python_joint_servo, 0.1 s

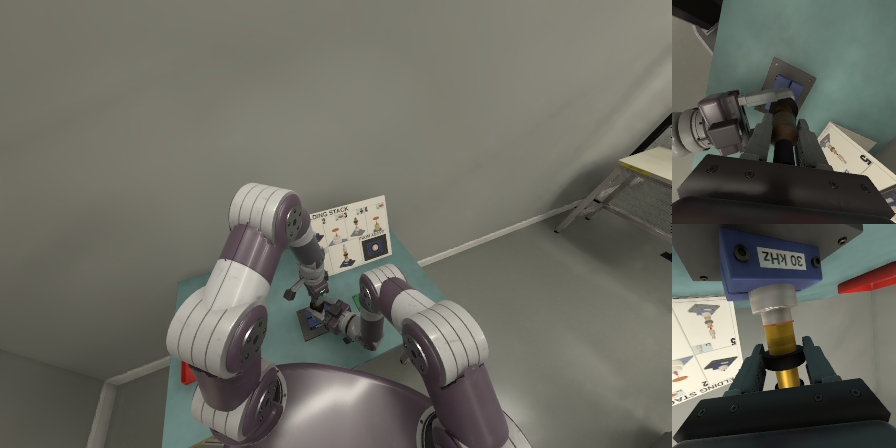R joints -34 53 54 81 -31 -82 -4, 369 155 120, 40 88 -25, -91 41 0, 51. L joints -7 16 35 110 -1 18 -35, 366 152 189, 0 0 -100, 68 74 0, 33. Torso joints 792. Base. Camera 22 16 891, 70 13 -70, 19 -98 0
right.servo_j([-0.590, 0.932, 0.937, 1.417, -0.542, -1.437, -0.078])
right.gripper.move(0.051)
left.servo_j([-0.123, 0.284, 0.617, 1.925, -0.011, 0.315, -0.610])
left.gripper.move(0.033)
torso.move(0.792)
base.move(0.000, 0.000, 0.000)

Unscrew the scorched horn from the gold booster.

right.servo_j([-0.591, 0.932, 0.937, 1.417, -0.541, -1.437, -0.077])
right.gripper.move(0.041)
left.servo_j([-0.116, 0.284, 0.610, 1.923, 0.017, 0.321, -0.146])
left.gripper.move(0.000)
